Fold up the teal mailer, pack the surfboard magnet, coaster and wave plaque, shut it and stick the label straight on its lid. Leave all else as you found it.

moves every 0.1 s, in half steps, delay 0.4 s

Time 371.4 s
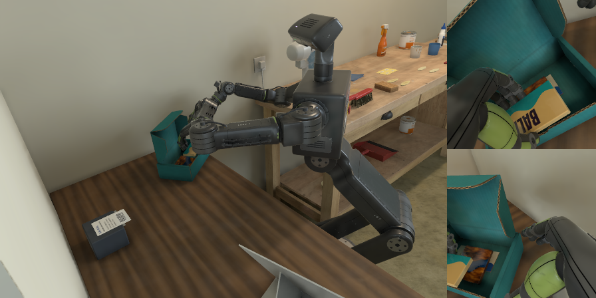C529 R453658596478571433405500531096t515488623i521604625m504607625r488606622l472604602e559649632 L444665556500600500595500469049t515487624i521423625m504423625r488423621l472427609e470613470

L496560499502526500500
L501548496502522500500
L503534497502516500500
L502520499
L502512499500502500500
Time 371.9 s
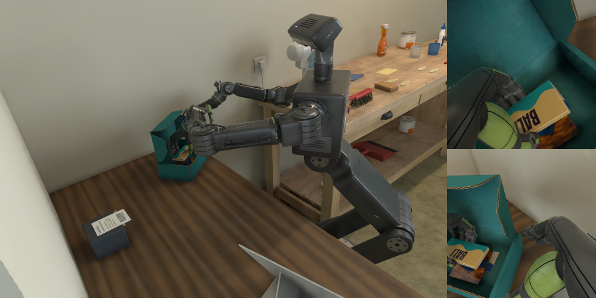C529 R453658596478571433405500531096t515488623i521604625m504607625r488606622l472604602e559648632 L433675559500600500590500456049t515487624i521423625m504423625r488423621l472427609e470619472

L502506499
hold
hold
L502504499
hold
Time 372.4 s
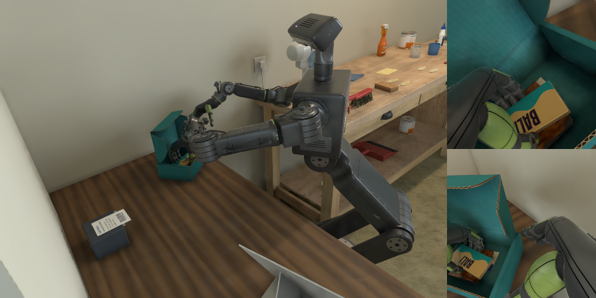C529 R453658596478571433405500531096t515488623i521604625m504607625r488606622l472604602e559648632 L433683559500600500585500447049t515487624i521423625m504423625r488423621l472427609e471622471

hold
hold
L502506499
L502508499
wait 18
Lt499475496i500510499r500502500
hold
hold
L503510497
L503508497
hold
hold
hold
L503510497
hold
L503508497
hold
L503510497
hold
hold
hold
hold
hold
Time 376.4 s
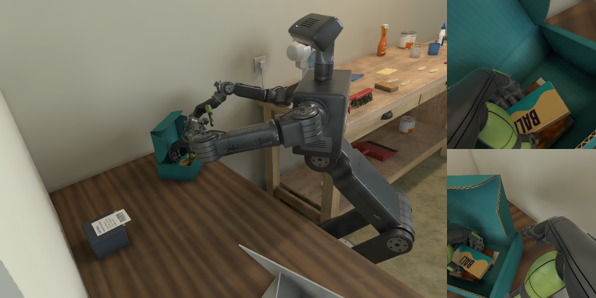C529 R453658596478571433405500531096t515488623i521604625m504607625r488606622l472604602e559648632 L433683559499600501585501447049t515488624i521423625m504423625r488423621l472427609e471622471

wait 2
R490498489
R481498477
R484498457 L503508497
R492498442
R489498437 L503510497
R481498439
R466498448
R453498457
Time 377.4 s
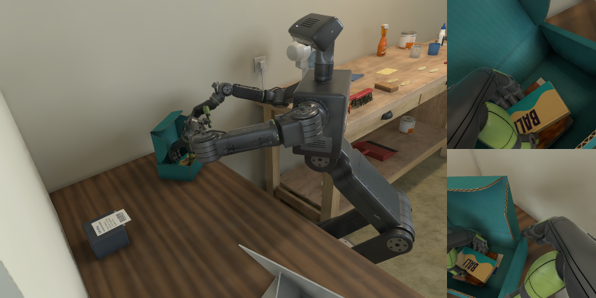C529 R450658591479571433405500530096t515488623i521604625m504607625r488606622l472604602e555649630 L433683559499600501585501447049t515488624i521423625m504423625r488423621l472427609e471622471

R451498473
R454498486i501503499
R464498497
R473498501
R484498504i499500500
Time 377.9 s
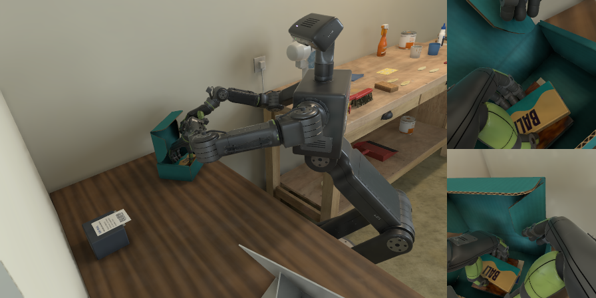C529 R443658576479571433405500531096t515488623i521604625m504607625r488606622l472604602e546649623 L433683559499600501585501447049t515488624i521423625m504423625r488423621l472427609e471622471

R500498502i500499500m501502500
R539498508e532508529
R576498519m501503499
R579492545i500501500 L505508497
R562478565
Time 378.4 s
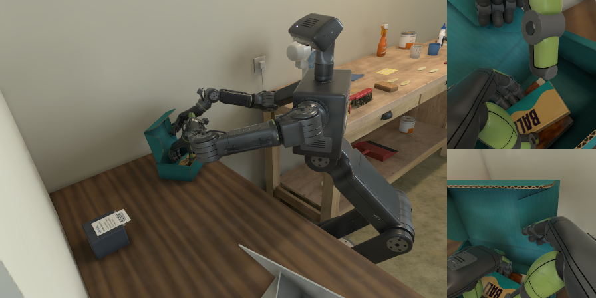C529 R434658575479571433405500531096t515488623i521607624m503604626r488606622l472604602e539647618 L433683559499600501585501447049t515488624i521423625m504423625r488423621l472427609e471622471

R539450564m500499500
R522424545 L503510497
R512406526
R509404513
R507422506
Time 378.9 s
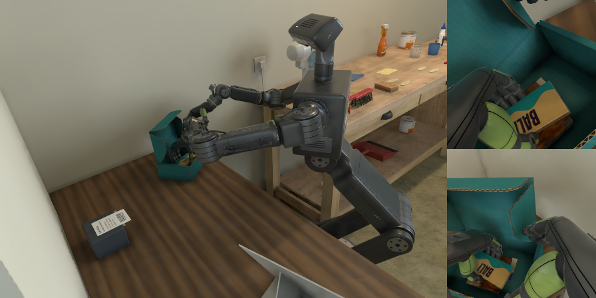C529 R449655586478571433405500531096t515488623i521606624m504607625r488606622l472604602e553647630 L433683559499600501585501447049t515488624i521423625m504423625r488423621l472427609e471623471

R505444505
R501470502
hold
hold
hold
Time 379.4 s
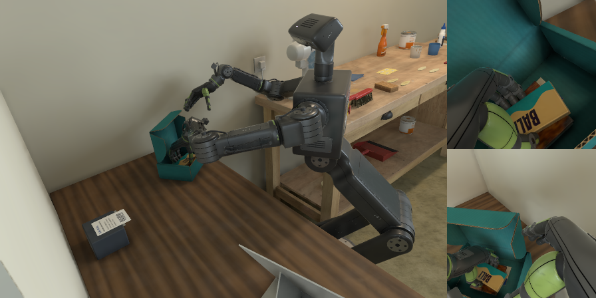C529 R452634592478571433405500531096t515488623i521606624m504606625r488606622l472604602e551638633 L433683559499600501585501447049t515488624i521423625m504423625r488423621l472427609e471623471

hold
hold
hold
hold
Lt501475496i500511499r500503499
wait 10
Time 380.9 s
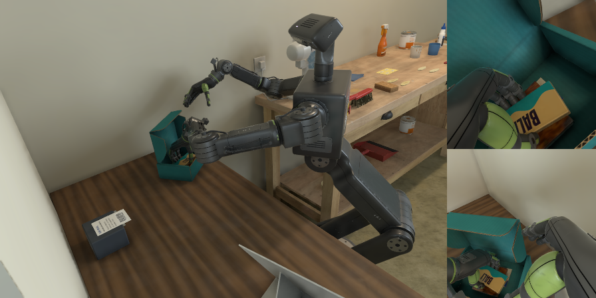C529 R452630592478571433405500531096t515488623i521606624m504606625r488606622l472604602e550636633 L433683559499600501585501447050t515488624i521423625m504423625r487423621l472427609e471623471

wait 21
Lt501485498i500506499m500504499r500501500
Lt500497500i500501500m500501500
Lt500502500i500498500m500498500r500498500l500498500
Lt500504500i500496500m500496500r500496500l500496500
Lt500507500i500491500m500491500r500491500l500488500
Lt500518500i500480500m500481501r500483500l499477497
Lt500519499i500478500m500477500r500485500l500480496
Lt500516498i500478498m500479499r500489500
Lt500505498i500490498m500491499
Lt500497500i500502500m500503500
Lt500494501i500507501m500507501
Lt500494501
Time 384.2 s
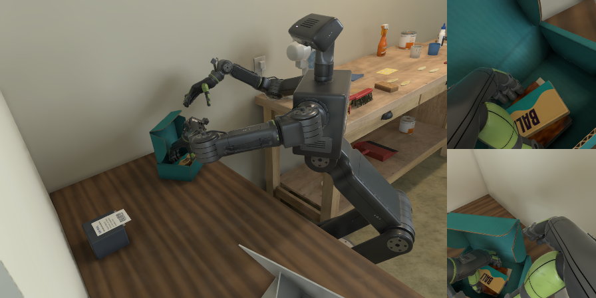C529 R452630592478571433405500531096t515488623i521606624m504606625r488606622l472604602e550636633 L433684559500600500585500447091t515507624i521401625m504401625r487405621l471404607e471623471

Li500503501
hold
R501498494507502504500 L502480500500498500500
R503494482523508514500 L504438501500492500500
R505490472538514522500 L513406497500484500500
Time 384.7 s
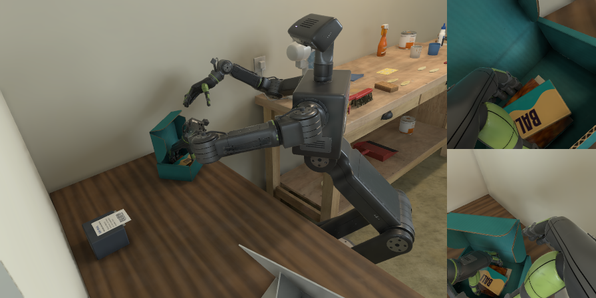C529 R452630592478571433405500531096t515488623i521606624m504606625r488606622l472604602e550636633 L433684559500600500585500447088t515505624i521402625m504402625r487402621l473405607e471623471

R507490467543516526500 L535406484500476500500e496450493
R503490466542516527500 L559430472500478500500
R501494465542516527500 L581460459500488502500
R499498463543516526500 L585484443503502505500
R498500458543516526500e473508477 L567494424513518516500
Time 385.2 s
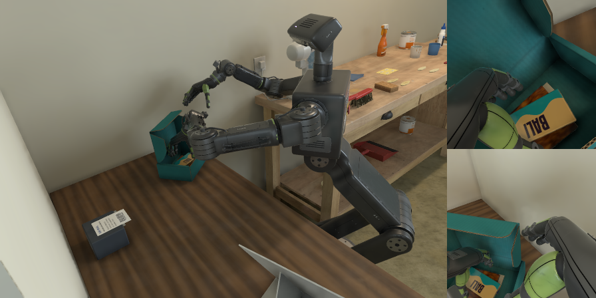C529 R452630590468578446407486535096t515488623i521606624m504606625r488606622l472604602e551636634 L434673559500600500588500453086t515503624i521403626m504403625r487402621l473405607e470618471

R496508450543516526500 L544498410521528524500
R490522433543514526500 L527498404524532529500e549518349
R483536421541514525500 L516500407526534529500e570516349
R475546413537514524500 L513500410526536529500e590514352
R462548422532512521500 L512500412525534531500e603506363
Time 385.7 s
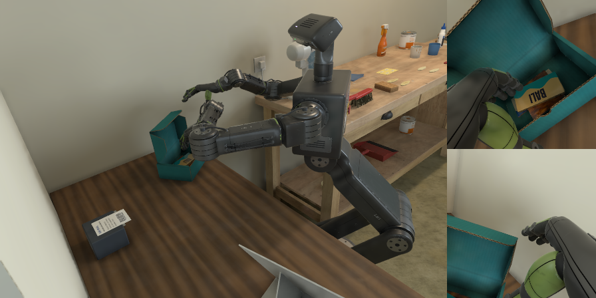C529 R451629582443580485421450535096t515488623i521606624m504606625r488606622l472604602e546638630 L452663547493600505590508457086t515503624i521403626m504403625r487402621l473405607e471614456

R436534452523508516500 L509498416525532531500e611500382
R416518482513504514500 L509496424522530528500e603494411
R406510505506502510500 L509498440515524520500
R405506515 L508502461511518513500
R422502515499498504500 L505502481504510507500
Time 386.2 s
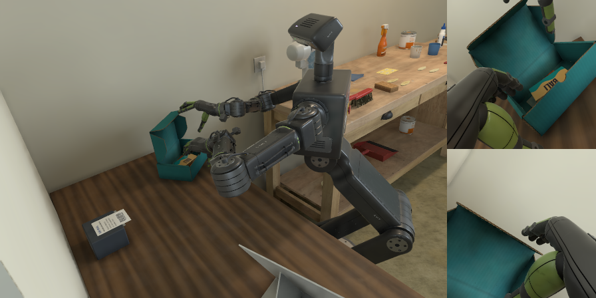C529 R444639562427565520438424522096t515488623i521606624m504606625r488606622l472604602e534646612 L456662523472590533566543439086t515503624i521403626m504403625r487402621l473405607e492617416

R446498511499498504500e481482477
R475496510
R494494507500500502500
hold
hold
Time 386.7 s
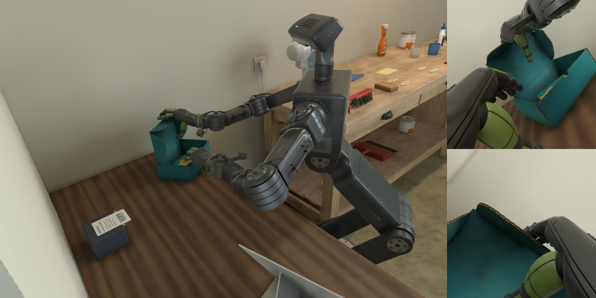C529 R419643560422558525445419517096t515488623i521606624m504606625r488606622l472604602e525642599 L457662509465579551544561435086t515503624i521403626m504403625r487402621l473405607e510615402

hold
hold
hold
R503496505 L503496503
hold
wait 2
